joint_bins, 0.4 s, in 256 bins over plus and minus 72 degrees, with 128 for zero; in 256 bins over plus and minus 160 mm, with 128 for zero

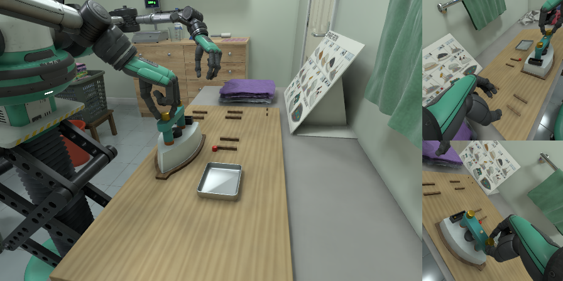R joints 131 44 -119 130 -114 53 -108, 443 -45 155, 2 1 -100, 91 42 3, 7, tips 15 32 124, 16 63 126, 6 44 74, -10 40 65, -21 39 59. L joints 129 92 -119 113 110 -57 -9, 451 311 155, -13 -23 -96, -87 49 0, 36, tips 15 -21 125, 24 -73 126, 7 -72 126, -10 -40 66, -21 -39 59. Torso joints 219. Base. Camera 669 -533 364, -21 85 -48, 98 21 -4

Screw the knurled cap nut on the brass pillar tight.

124 95 136 113 145 183 211 0 129 134 126 129 121 125 128 128 126 128 128 126 128 128 127 128 128 128 128 128 128 128 97 128 128 128 128 128 128 128 128 128 128 128 128 128 128 128 129 128 128 128
